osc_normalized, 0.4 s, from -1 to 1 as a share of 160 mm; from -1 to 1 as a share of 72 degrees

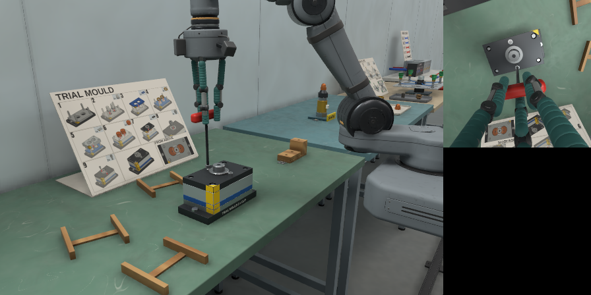R 500 285 224, -1 0 -100, -46 89 0, 29. Base. Camera -65 922 411, 60 -74 -30, -77 -63 -1

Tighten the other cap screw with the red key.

[0.010, 0.021, -0.001, -0.001, -0.003, -0.654, 0.68, 0.000, 0.000, 0.000]
